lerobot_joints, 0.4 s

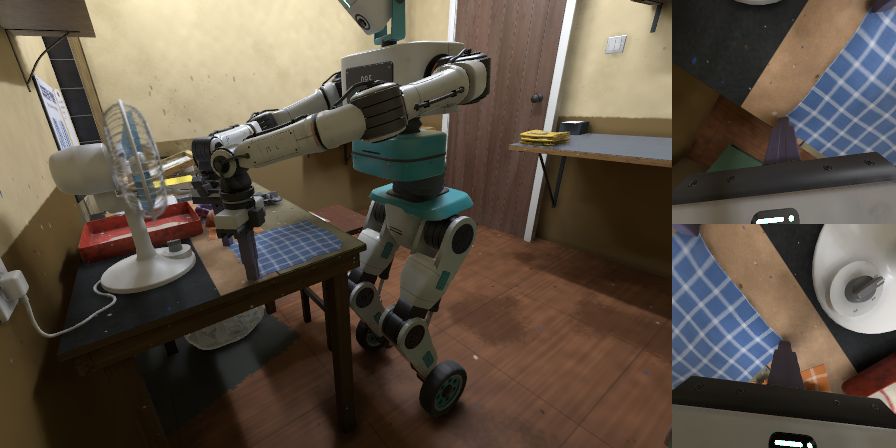R joints 69 19 -76 65 69 -88 -1, 556 -127 763, -1 0 -100, 71 -71 -1, 0. L joints 82 14 -100 62 89 -76 3, 557 97 764, -1 1 -100, -71 -71 0, 0. Torso joints 322. Base. Camera 714 744 1134, -47 -79 -38, -84 53 -6
{"right_j1.pos": 68.7, "right_j2.pos": 18.9, "right_j3.pos": -76.0, "right_j4.pos": 65.1, "right_j5.pos": 69.3, "right_j6.pos": -87.7, "right_j7.pos": -0.9, "right_grip.pos": 0, "left_j1.pos": 81.7, "left_j2.pos": 14.1, "left_j3.pos": -100.3, "left_j4.pos": 61.5, "left_j5.pos": 88.7, "left_j6.pos": -76.0, "left_j7.pos": 3.4, "left_grip.pos": 0, "t1.pos": 321.5, "forward.pos": 0.0, "left.pos": 0.0, "turn_left.pos": 0.0}

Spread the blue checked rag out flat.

{"right_j1.pos": 69.2, "right_j2.pos": 19.4, "right_j3.pos": -75.6, "right_j4.pos": 66.4, "right_j5.pos": 69.4, "right_j6.pos": -88.6, "right_j7.pos": -0.3, "right_grip.pos": 0, "left_j1.pos": 82.4, "left_j2.pos": 15.1, "left_j3.pos": -99.9, "left_j4.pos": 63.1, "left_j5.pos": 88.6, "left_j6.pos": -76.3, "left_j7.pos": 4.0, "left_grip.pos": 1, "t1.pos": 321.1, "forward.pos": -0.2, "left.pos": 0.0, "turn_left.pos": 0.0}
